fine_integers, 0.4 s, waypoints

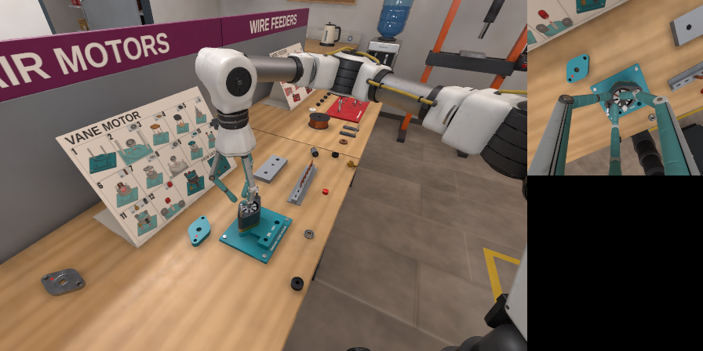R 533 -275 962, -4 -2 -100, -99 -16 5, 16, tips 0 -14 199, 13 8 199, -12 7 199. Base. Camera 463 168 1377, 3 -79 -61, -100 -6 4
53264,-27542,96214,23568,-20082,-315,1631,0,-1445,19884,1275,760,19919,-1240,728,19901,0,0,0

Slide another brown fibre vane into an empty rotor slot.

49265,-31540,100778,25425,-17762,-296,626,0,-1157,19846,859,506,19812,-870,472,19757,-7,-19,10
